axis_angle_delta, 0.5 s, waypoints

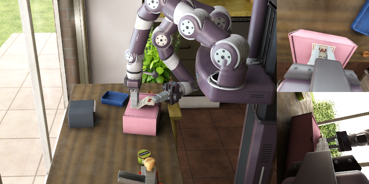R 313 -40 110, 72 69 -1, 1 0 100, 0. L 405 -32 98, 0 0 -100, -7 -100 0, 26. Base. Camera 268 1317 871, 8 -88 -47, -100 -9 0

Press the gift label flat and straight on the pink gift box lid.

right position: -0.1 0.0 0.0; rotation: 0.16 -0.99 0.04 0.5; gripper: 1.4
left position: 0.1 -0.1 -0.4; rotation: -0.95 -0.32 0.01 0.1
base: 0.1 0.0 0.0
